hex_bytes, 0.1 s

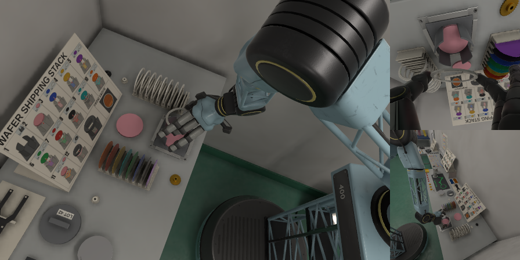R 118 859 465, -55 82 16, -47 -15 -87, 95, tips 0 -62 176, 30 115 165, 0 56 178, -30 115 165. Camera 1008, 17 88 44, 98 -19 0

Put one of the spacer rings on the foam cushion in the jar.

85481986F7F780D71378F800800800800800800800800800800800800
